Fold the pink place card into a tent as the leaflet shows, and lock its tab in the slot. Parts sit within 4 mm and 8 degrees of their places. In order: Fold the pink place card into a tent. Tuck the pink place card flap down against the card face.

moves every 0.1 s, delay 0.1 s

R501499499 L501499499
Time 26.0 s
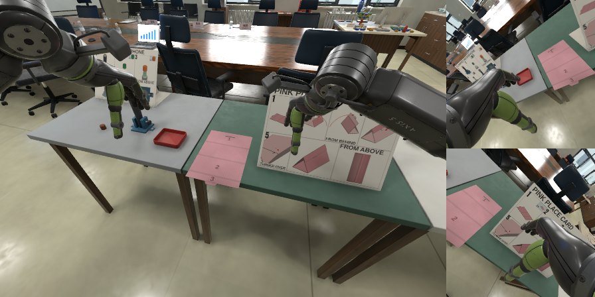C542 R547574346500600501513499599096t515488623i521606624m504606625r487607622l472604602e609551288 L452557339500600500486500401096t515512623i521394624m504394625r487393622l472396602e386546287

B502504496
B506514487
B513528475
B519540464
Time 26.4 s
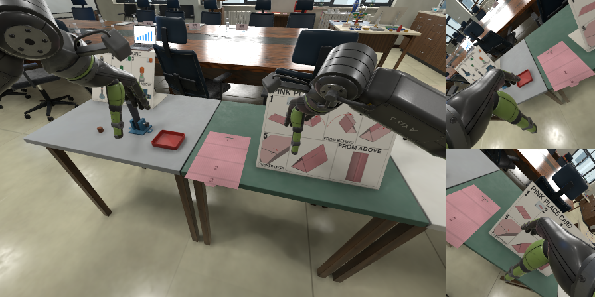C542 R546574347499600501513499599096t515488623i521606624m504606625r487607622l472604602e607552289 L451557340500600501486501401096t515512623i521394624m504394625r487393622l472396602e384547288

B523548457
B524551453
B524550453
B522545458
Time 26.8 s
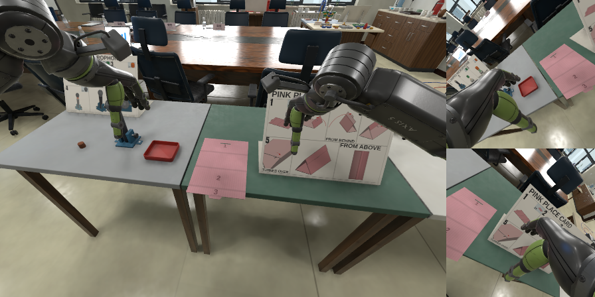C542 R547574346500600501513499599096t515488623i521606624m504606625r487607622l472604602e610551287 L452558339501600500486500401096t515512623i521394624m504394625r487393622l472396602e388546287

B518537466
B512525477
B505511489
hold
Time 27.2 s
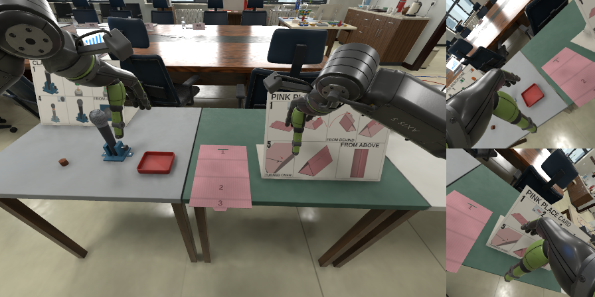C542 R548574345500600500513499599096t515488623i521606624m504606625r487607622l472604602e611551286 L453558339501600500486500401096t515512623i521394624m504394625r487393622l472396602e389546286

hold
hold
hold
hold
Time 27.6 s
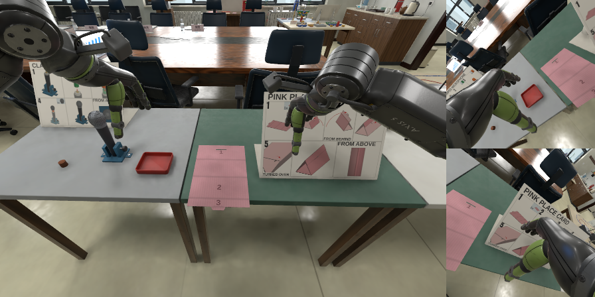C542 R547574346500600501513499599096t515488623i521606624m504606625r487607622l472604602e608551288 L451557339500600500486500401096t515512623i521394624m504394625r487393622l472396602e386546287

hold
L501498498
hold
hold
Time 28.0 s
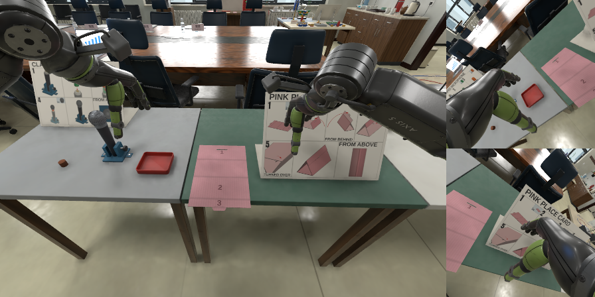C542 R547574346500600501513499599096t515488623i521606624m504606625r487607622l472604602e609551288 L452557339501600500486500401096t515512623i521394624m504394625r487393622l472396602e386546287

hold
R500502499 L500502499
R500508499e500509500 L500508499e500509500
R501516499e500517500 L501515499e501517501
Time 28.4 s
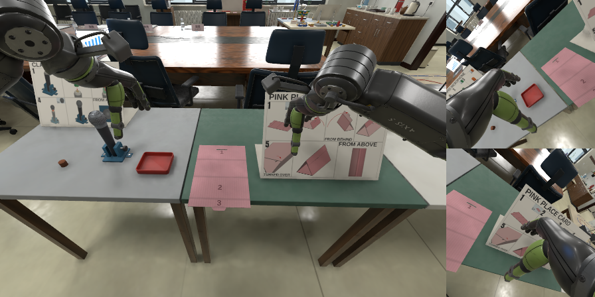C542 R547574346500600501513499599096t515488623i521606624m504606625r487607622l472604602e609552288 L451558339501600500486500401096t515512623i521394624m504394625r487393622l472396602e386547287

R501522499e500522500 L501521499e501522501
R501524499e500524500 L501525499e499523499
R501523499e500523500 L501523499e499522499
R501520499e500521500 L501520499e500521500
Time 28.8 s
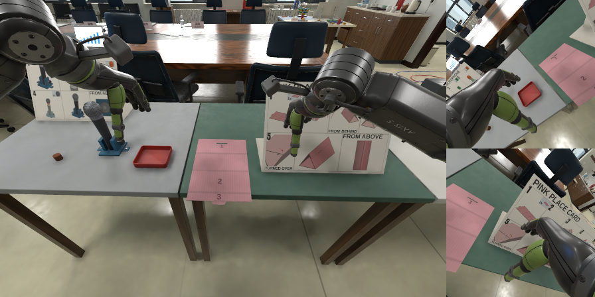C542 R547575346500600501513499599096t515488623i521606624m504606625r487607622l472604602e609552287 L451559339500600500486500401096t515512623i521394624m504394625r487393622l472396602e386547286

R501520499e500521500 L501520498e500521500
R501519499e500521500 L501519498e500521500
R500520499e500521500 L501520499e500522501
R500517499e500518500 L501517499e501519501
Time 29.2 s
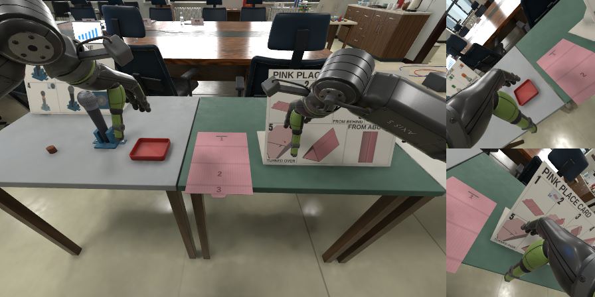C542 R547576346500600501513499599096t515488623i521606624m504606625r487607622l472604602e609553288 L451559339501600500486500401096t515512623i521394624m504394625r487393622l472396602e386547287

R500518499e500519500 L501518499e500519500
R501518499e500520500 L500517499e501520501
R501513499e499518501 L500513499e502518502
R501506499 L501506499e502510502
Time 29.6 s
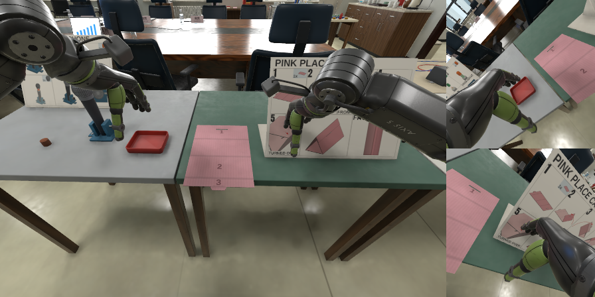C542 R547574346500600501513499599096t515488623i521606624m504606625r487607622l472604602e609552288 L451558339501600500486500401096t515512623i521394624m504394625r487393622l472396602e386547287

hold
hold
R500500499
hold
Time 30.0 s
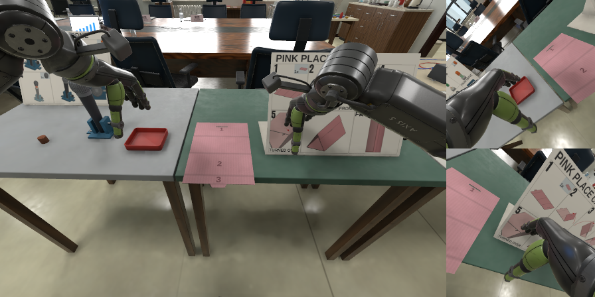C542 R547574346500600501513499599096t515488623i521606624m504606625r487607622l472604602e609552288 L452557339500600500486500401096t515512623i521394624m504394625r487393622l472396602e387547287

Rt500502501i500498501m500498500r500498500l500498501 Lt500498501i500502501m500502500r500502500l500502501
R498499498t500512501i500488501m500488500r500488500l500491505 L502499503500500499500t500489501i500512501m500512500r500512500l500509505
R494499497501500500500t500511501m500488500l500492504 L505499509499499498500r500512500l500508504
R487500497503499500500t500513500i500488500m500488500r500489500l501493503 L509500517497499497500t500487500i500512500m500512500r500512500l500507503
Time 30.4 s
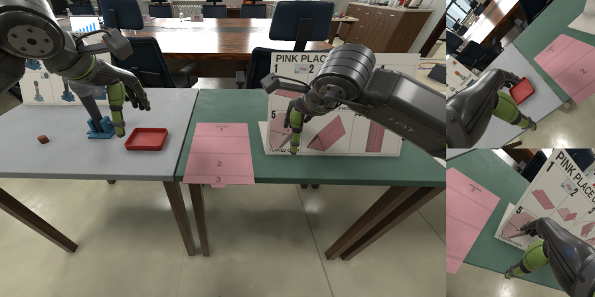C542 R546574346500600501513499599083t515498624i521595626m504597625r488597622l472597606e608552288 L452557342502600500487500401084t515503624i521405626m504403625r488403622l472403606e387547289

R482500496504499500500t500511500i500489500m500488500r500488500l501489503 L512501524496498496500t500488500i500511500m500512500r500512500l501511503
R479500494504499499500t500513500i500488500m500488500r500488500l500487502 L514502528496498496500t500487500i500512500m500512500r500512500l500513502
R478501494504498499500t500514500i500489500m500488500r500488500l499489500 L516503530496498495500t500487500i500511500m500512500r500512500l500510500
R477501494504498500500t500503500i500500499m500499500r500494500l499497499 L516503530496497495500t500495500i500504500m500505500r500505500
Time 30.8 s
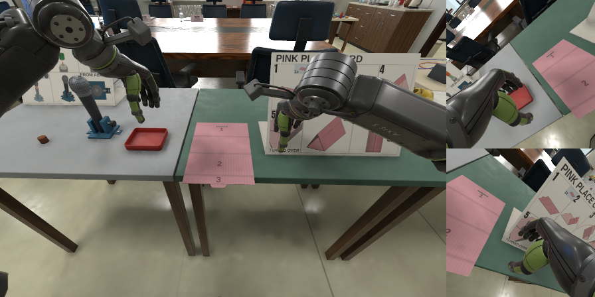C542 R537574344501600507511493599055t515512624i521581626m504582625r488583622l473581610e603551292 L458559354509599493489494401055t515488624i521419626m504418625r488417622l473419610e395547297

R477502494505499500500t501513499i500495500m500497500r500495500l500499499 L516504530497497495500t500497500i500504500m500505500r500505500
R477502494505499500500t500503500i500495500m500495500r500496500l500498500 L515506530497498494500i500502500m500501500
R477503494504498500500i500495500m500495500 L515507530496498494500t500491499i500506499m500503499
R477503494504498500500t500502500i500498500m500499500 L515508530496497495500t500499500i500501500m500501500e520499514
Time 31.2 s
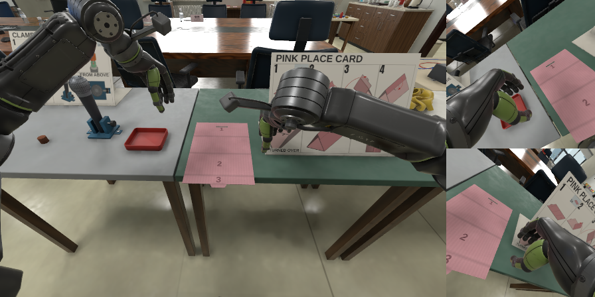C542 R526576342501599514509486599043t515519624i521576625m504577625r488577622l472579609e597551295 L465561367518597486492488401047t515484624i521423625m504422625r488422622l473420609e404548304

R477504494505499499500t500499500m500498500 L516510530496497495500t500499500m500501500
R478504494505499499500 L515510529496497495500t500503500
R478504494504498500500m500498500 L515512529496498495500t500501500
R478506494504498500500e484492506 L515514528497498495500
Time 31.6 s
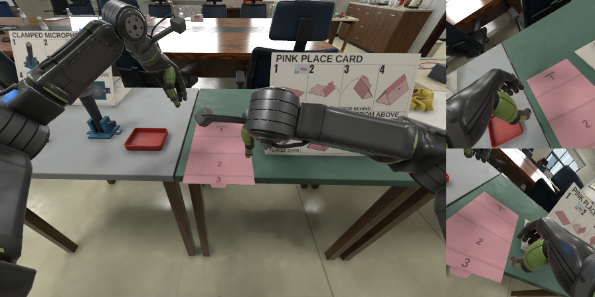C542 R516578340501598521506479598043t515518624i521576625m504576625r488577622l472578609e589551299 L472567381526595480494481402046t515484624i521423626m504422625r488422622l473420609e414548311

R478507494505499500500e483491506 L514515527497497495500
R479507494505499500500e483491505 L513517526496497494500
R479508494504498500500e482491505 L513520525496497494500
R481510495504498500500e483493504 L512522522496498495500
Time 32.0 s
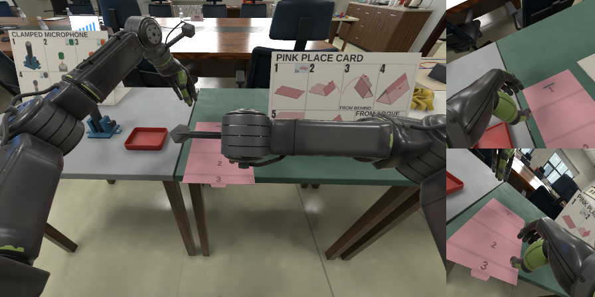C542 R506581338501596527504473596043t515518624i521576625m504576625r488577622l472578609e582547301 L478575393535590475496475403046t515484624i521423626m504422625r488422622l473420609e427550316

R482511495505499500500e483494504 L510522520497498495500
R486513495504499500500e485495503 L507524514497497496500
R490510497503499500500e490495502 L505520508498498497500
R495509498502499500500 L503516504499499498500
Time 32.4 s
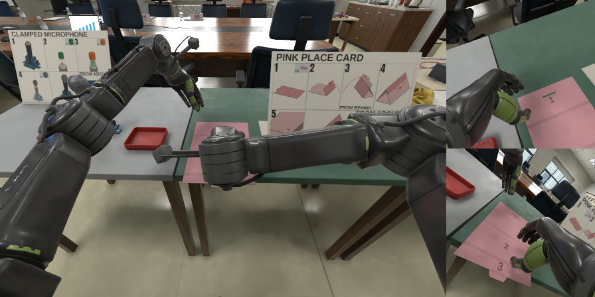C542 R499587336501594533503467594043t515518624i521576625m504576625r488577622l472578609e575544302 L481584399541587471497470405046t515484624i521423626m504422625r488422622l473420609e437553319

R499507498 L502511501499499498500
R500504498501500500500 L501505500
L501501499
hold
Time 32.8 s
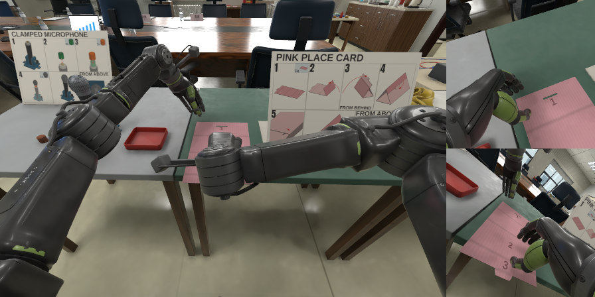C542 R499589336501594534502466594043t515518624i521576625m504576625r488577622l472578609e574545303 L481588400543585471497469405046t515484624i521423626m504422625r488422622l473420609e438554319

R501499499
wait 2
L500498498
R502498498 L501497497
hold
